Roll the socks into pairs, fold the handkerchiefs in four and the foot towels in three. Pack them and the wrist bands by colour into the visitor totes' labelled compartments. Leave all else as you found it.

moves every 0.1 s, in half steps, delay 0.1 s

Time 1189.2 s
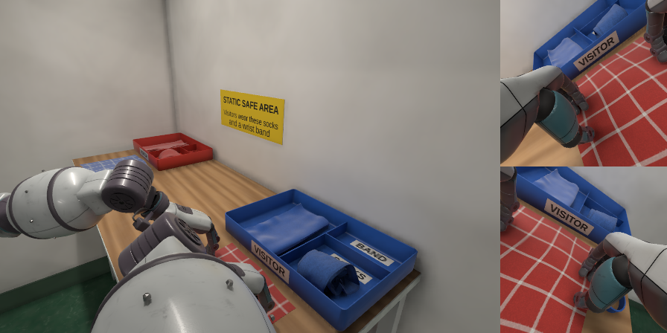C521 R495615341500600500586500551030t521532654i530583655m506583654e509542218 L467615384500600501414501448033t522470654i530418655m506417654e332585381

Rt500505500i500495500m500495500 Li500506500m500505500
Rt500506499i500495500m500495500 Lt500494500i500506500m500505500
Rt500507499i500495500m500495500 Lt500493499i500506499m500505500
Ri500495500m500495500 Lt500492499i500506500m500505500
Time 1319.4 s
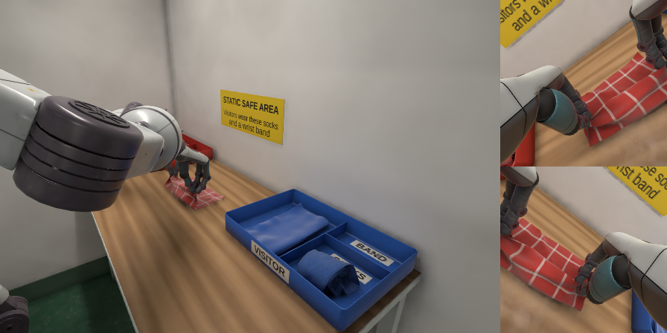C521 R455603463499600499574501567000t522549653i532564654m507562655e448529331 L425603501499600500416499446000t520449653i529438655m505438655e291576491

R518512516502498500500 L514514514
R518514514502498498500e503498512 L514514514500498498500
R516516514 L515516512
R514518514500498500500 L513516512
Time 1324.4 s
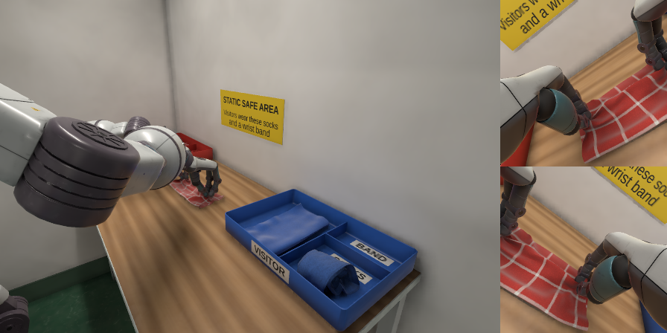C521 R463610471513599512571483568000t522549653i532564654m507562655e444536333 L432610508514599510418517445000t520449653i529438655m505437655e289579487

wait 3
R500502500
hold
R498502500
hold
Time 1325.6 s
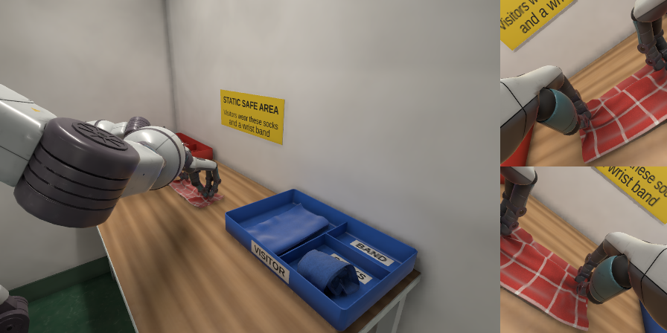C521 R463611471512599511571483568000t522549653i532564654m506562654e444536333 L433611508513599509418516445000t520449653i529437655m505437655e290579487

R505502507498500504500t500471501i499525502m500534501 L507500505498500504500t502526501i501470500m500468500
R507502507496500503500t500466502i498530501m500529501 L505502505498500504500t501534501i500470500m500472500
R507500505496500503500t500479500i498518500m500516499 L505500505498500504500t500523500i500481500m500484500
R505500505498500504500t500493499 L505502505498500504500
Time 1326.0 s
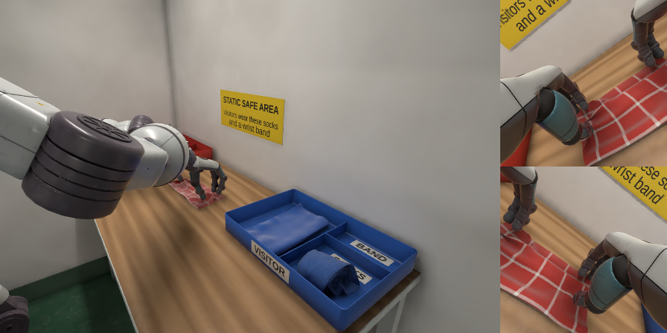C521 R465611472510599509572487568052t521522654i530593655m506595655e446534336 L434611509511599507418513445049t521475653i530407655m505406654e292578488

R505500505498500504500t500499500 L507500505498500504500
R505500505498500504500 L507500505498500504500
R505500505496500503500 L505500505498500504500
R507500505496500503500 L505502505498500504500
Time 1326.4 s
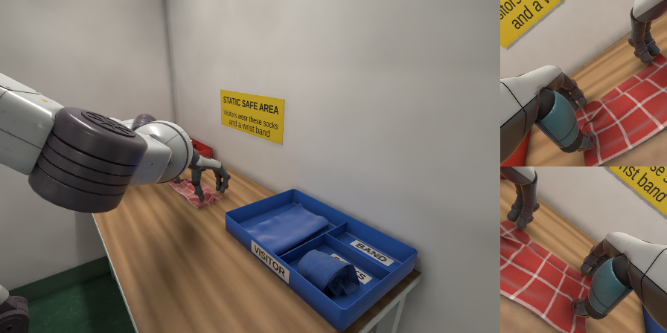C521 R466611473507600507572490569059t521518653i529598655m505598654e446533338 L435611510508600506417510445059t521482653i530403655m506403655e295577489

R507500507 L505502507498502504500
R507500505498500504500 L507500507498502504500
R505502505498500504500 L507500505496500503500
R507500505496500503500 L508500503498500504500
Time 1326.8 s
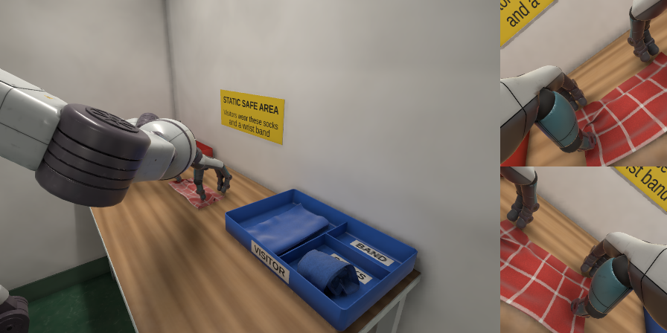C521 R467611474504600505572494569059t521518653i529598655m505598654e447532340 L436611511505600504417506445059t521482653i530403655m506403655e298576490

R505502505496500503500 L505502505498500504500
R505500507498500504500 L505502505498500504500
R505500505498500504500 L505500507498500504500
R507500505498500504500 L505500505498500504500
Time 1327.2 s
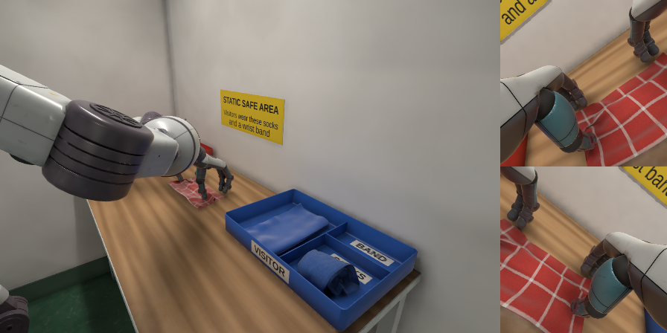C521 R468612475502600502572497569059t521518653i529598655m505598654e447532342 L438612512502600502417503445059t521482653i530403655m506403655e301575490

R507500505498500504500 L505500505498500504500
R504500502498500502500
hold
hold
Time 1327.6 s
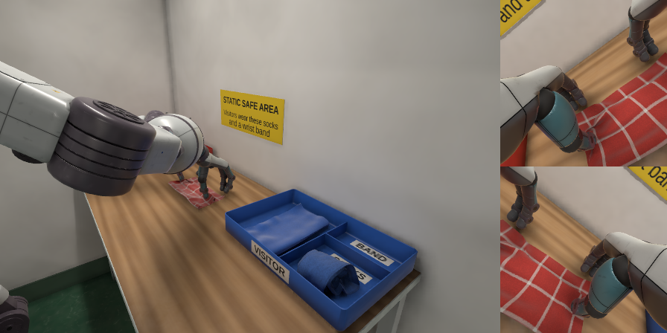C521 R469612476500600500572500569059t521518653i529598655m505598654e447531344 L438612513500600500417500445059t521482653i530403655m506403655e302574491

hold
R496500498t500503500i501498500m500499500 L496500498t500497500i500502500m500502500
R493502495t500506500i501495500m500495500 L495500495t500494500i500505500m500505500
R491502493i500495500 L491500495i500505500m500505500
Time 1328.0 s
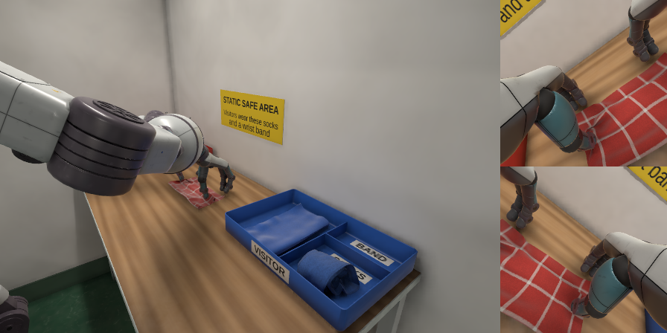C521 R469612475500600500572500569057t522520653i530597655m506597654e447531343 L438612512500600500417500445056t521480653i530404655m506404655e301574490

R491500495500502500500t500505500i500495500m500495500 L491500495t500496500i500505500m500506500
R493498495t500504500i500495500m500495500 L491500493t500497500i500505500m500506500
R493500495t500504500i500495500 L493500493t500497500i500505500m500506500
R493500493t500504500i500495500m500496500 L493500493t500497500i500505500m500506500
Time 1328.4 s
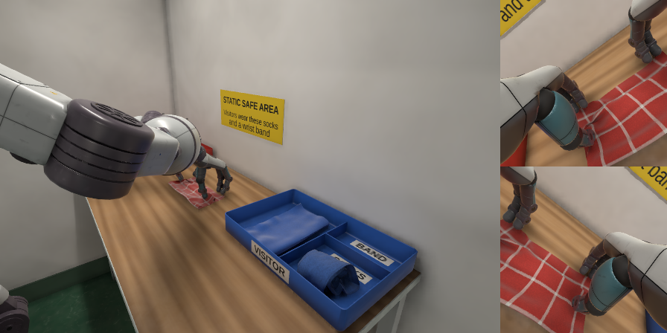C521 R467612474500600500573500568044t522526653i530590655m506590654e447532342 L436612511500600500417500445043t521475653i530411655m506412655e300575490

R493500495t500504500i500495500m500496500 L493500493t500496500i500505500m500506500
R494502497t500504500i500495500m500496500 L495504495t500496500i500505500m500506500
R498506500t500505500i500495500m500496500 L498506500t500496500i500505500m500506500
R498508500t500505500i500495500m500496500 L500510500t500496500i500505500m500506500
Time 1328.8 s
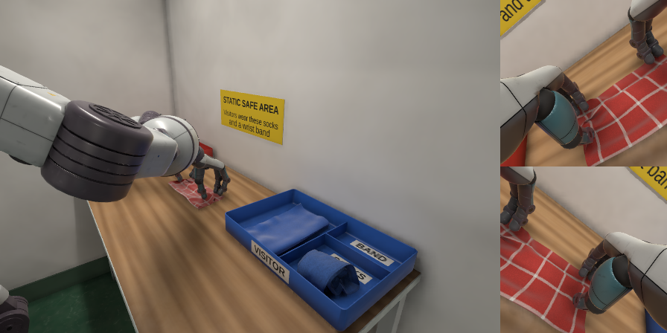C521 R466612473500600500573500568033t522531654i530583655m506585654e447532341 L435612510500600500417501445032t522471653i530417655m506419655e298575490

R500508500t499505500i500495500m500496500 L500508500t500496500i500505500m500506500
R500506500t499505500i500495500m500496500 L500506500t500496500i500505500m500506500
R500504500t500505500i500495500m500496500 L500504500t500496500i500506500m500506500
Rt500505500i500495500m500496500 Lt500495500i500506500m500506500
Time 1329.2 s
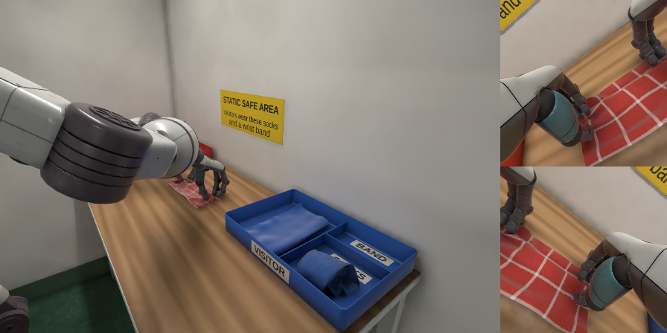C521 R466613473500600500573500568021t521537654i530577655m506580654e447533341 L435613510500600500417500445021t522466653i530423655m506427655e298576489

R500502500t500505500i500495500m500496500 Lt500495500i500506500m500506500
Rt500505500i500494500m500495500 Lt499495500i500506500m500506500
Rt500505500i500494500m500495500 Lt499495500i500506500m500506500
Rt500505500i500494500m500495500 Lt500495500i500506499m500506499
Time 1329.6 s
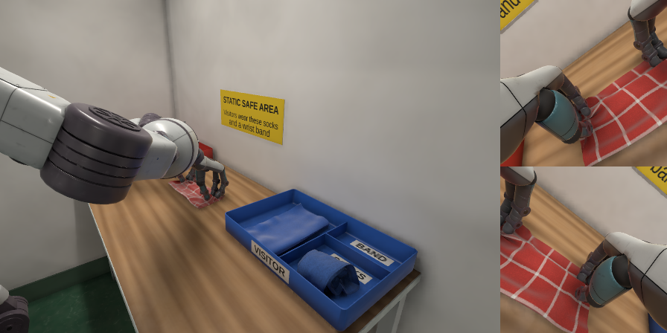C521 R466614473500600500573500568009t522543654i530570655m506575654e446533341 L435614510500600500417500445007t521460653i530431655m506435655e298576489

Rt500505500i500494500m500495500 Lt500495500i500507499
Rt500506499i500494499m500495500 Lt500495500
Rt500506500i500494499m500495500 Lt500495500i500504500
Rt500506499m500495500 Lt500495500
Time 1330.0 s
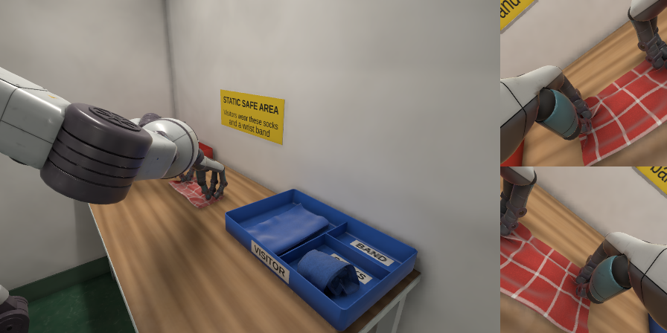C521 R466614473500600500573500568000t522547654i530565655m506568654e446533341 L435614510500600500417500445000t521454653i530438654m506439654e298576489

Rt500502499i500497499m500495500 Lt500494500
Rm500495500 Lt500494499
Rt501511497i499492497m500499499 Lt500493499
Rt503524492i499486494m501497497 Lt501491497i499506498m500502499
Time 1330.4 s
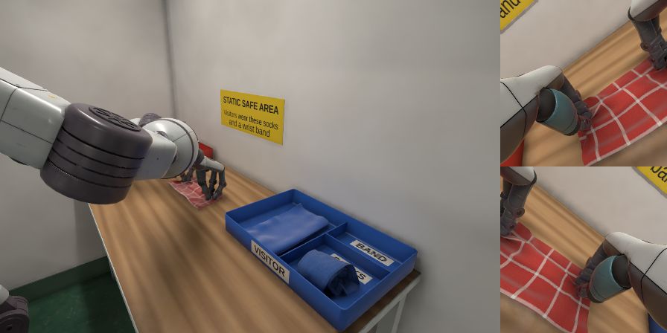C521 R466614473500600500573500568000t521545654i530563655m506562655e446533341 L435614510500600500417500445000t521451654i530437655m506439654e298576489

Rt504535487i498479491m501494496 Lt502480493i499514495m501506498
Rt506537485i498478490m501493496 Lt504470487i498521491m501509495
Lt505468485i498523489m501509495
Lt505469486
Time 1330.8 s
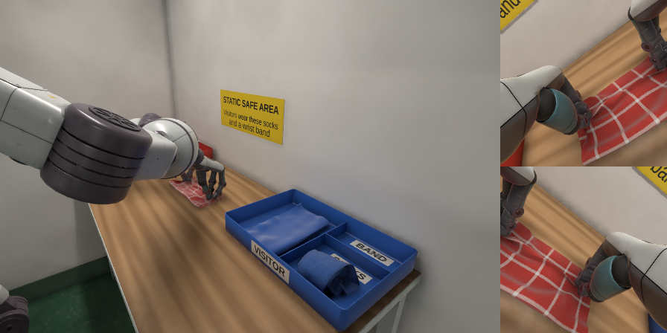C521 R466614473500600500573500568000t519549654i531561655m506563653e446533341 L435614510500600500417500445000t520448653i532439655m506442653e298576489

Li496521490
hold
L500502500
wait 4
R496490498e506490499 L496492498e497494510
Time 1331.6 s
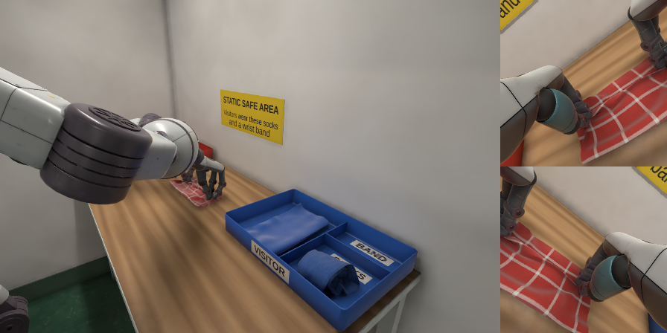C521 R466614473500600500573500568000t519550654i531562655m507563653e446533341 L435614510500600500417500445000t520446653i531438655m506442653e298576489

R493480495 L495482495e497494512
R491470491 L491470493498500500500
R487468488498500500500 L487468490
R484464486 L485464488
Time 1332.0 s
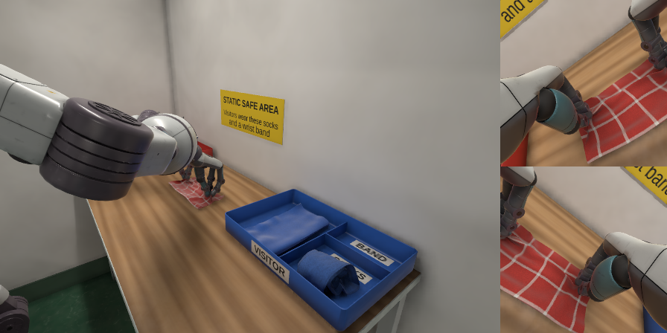C521 R464609471500600500573500568000t519550654i531562655m507563653e448530339 L433609508500600500417500445000t520446653i531437655m506442653e297575491

R482464484 L484464486500502502500
R480466481 L482466484t501502501i499500500m500493502
R478466483500502500500 L482466484i499498500
R478464483e506484485 L482466484500502500500m500495501
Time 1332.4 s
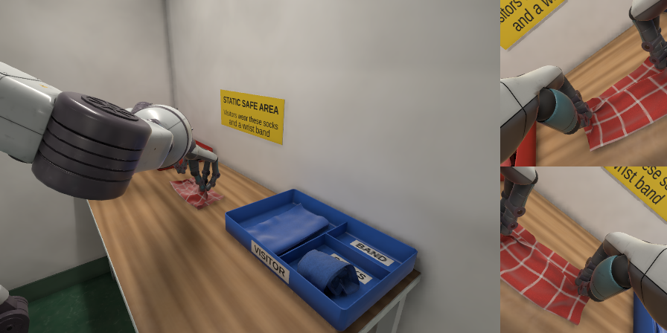C521 R460601468501600500573499568000t519550654i531562655m507563653e449528335 L429601505500600500416500446000t520449654i530436655m506438654e295574492

R478466483e508482485 L482466486
R480464481498502500500 L482464486500502500500
R480468481498504502500 L482466484500504502500i500498500
R482468484 L484466486
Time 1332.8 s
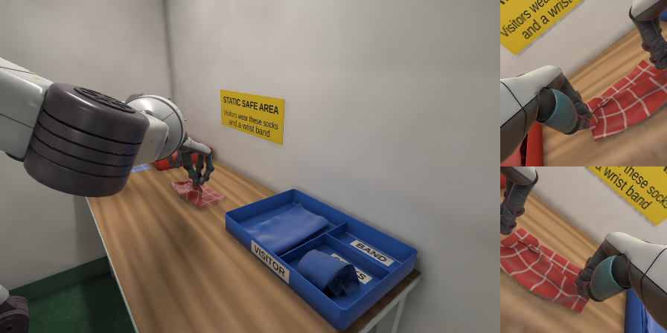C521 R455594464501600500575500567000t519550654i531562655m507563653e450525332 L425594502500600500415500447000t519451654i530438655m506436654e292574494

R483472488500502500500 L487470490i500497500
R487480490500502500500 L491478491498502500500t502499499
R491484491 L493484493
R495490495 Li501497500
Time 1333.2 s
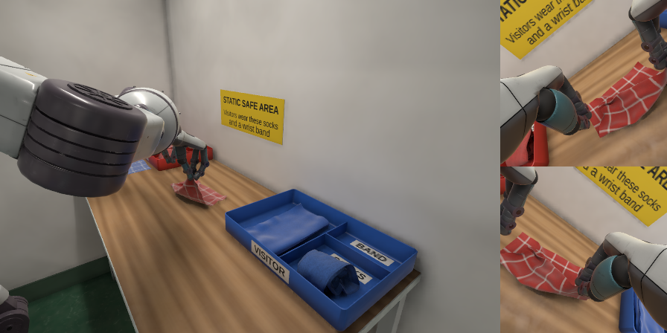C521 R452589461501600500575500566000t519550654i531562655m507563653e450524329 L423589500500600500414500449000t519451654i530438655m506436654e292573495

Lt502497499i501497500
Lt502496499i501498500
hold
Li500497500
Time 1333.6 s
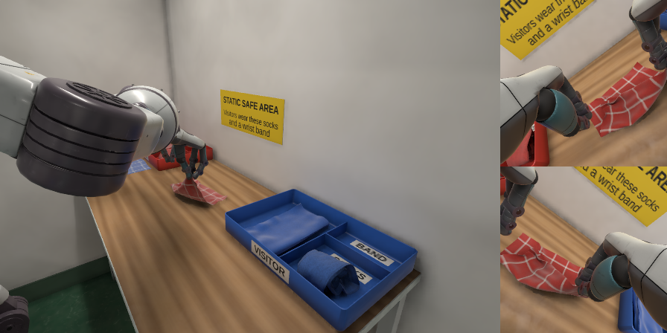C521 R452589461500600500575500566000t519550654i531562655m507563653e450524329 L423589500500600499414500449000t519451653i531439654m506436654e292573495

Li500497500
L500498500t501497499i500497500
R502500500
hold
hold
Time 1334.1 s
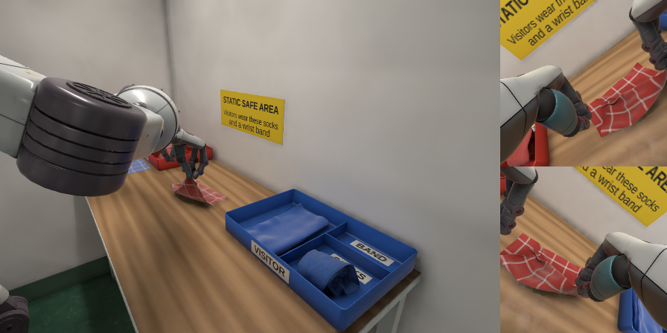C521 R452589461500600500575500566000t519550654i531562655m507563653e450524329 L423588500500600499414500449000t519451653i530439654m506436654e292573495

Li501497500
Li501497500
Li501496500
Li501493501
R495504495 L504502502t501503500i501491502m500495501
R487508488 L505504505t501518501i501477502m500481501
R480514481 L509506505500498500500t502524501i502468501m500476501
R477518477e496504485 L509508505t501526499i499474499m500475499
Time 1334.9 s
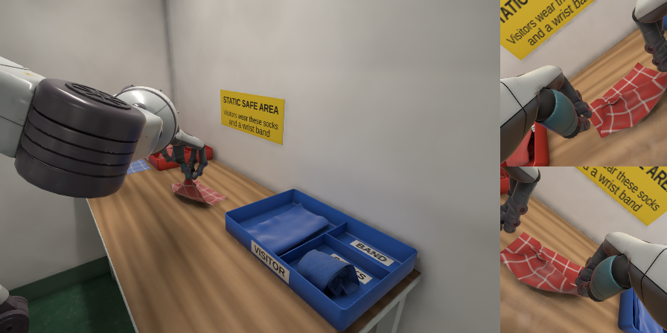C521 R450590460500600500575500566000t519550654i531562655m507563653e450525328 L423589501500600499414500448016t520461654i532425657m505424655e293573495

R473522477e496504483 L511508505502498500500t500516499i499484498
R473524475 L511510507t500508499
R473528475 L513510510500498500500i499498499
R475530477 L513508510500498500500
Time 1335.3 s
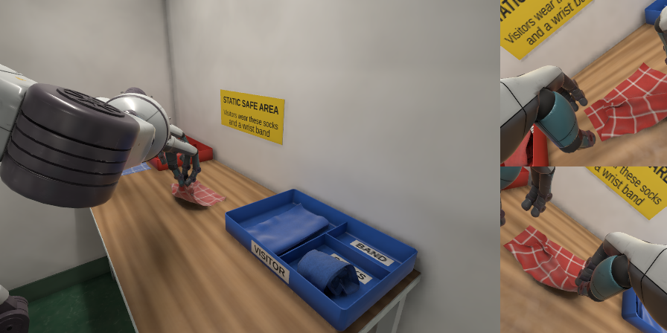C521 R445594455500600500575500566000t519550654i531562655m507563653e448527324 L426591502500600500415500447057t520481653i531403655m505404654e295573494

R476532479500500502500 L513508510500496500500
R474534479 L513510508t501499501i499501500
R476536479 L513510508
R478536479 L511508507502498500500i500501500
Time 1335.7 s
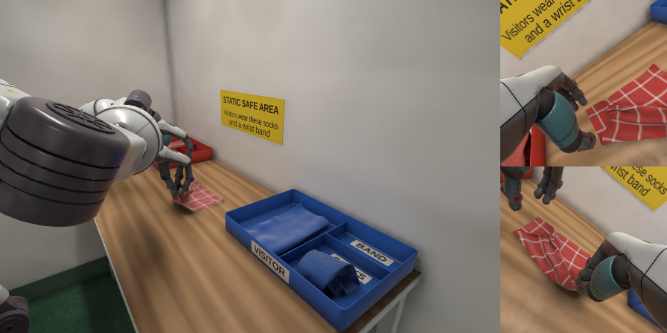C521 R439601450500600500575500566000t519550654i531562655m507563653e446530320 L429593504500600499416499446057t521481653i530404655m505404654e297573493

R482534482e493510489 L511508507
R482530484 L509506505
R488524486 L507506505500498500500
R489518489 L505506505
